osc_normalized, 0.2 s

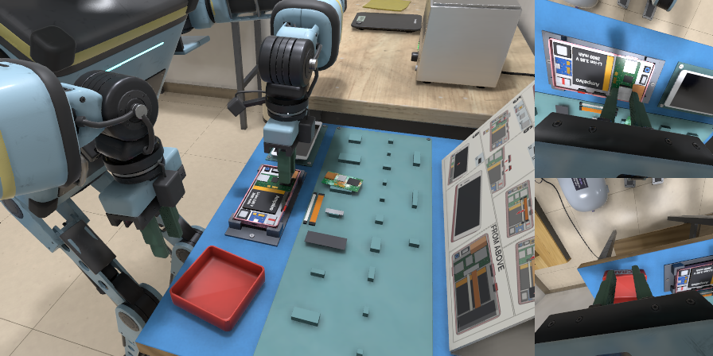R 376 -208 69, 9 2 -100, -15 99 0, 29. L 450 41 40, -1 0 -100, -14 99 0, 21. Base. Camera 689 -484 468, -37 70 -61, 89 45 -4

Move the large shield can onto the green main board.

[0.000, 0.000, 0.000, 0.000, 0.000, 0.000, 0.46, 0.000, -0.007, -0.025, 0.146, 0.022, 0.000, 0.72, 0.000, 0.000, 0.000]
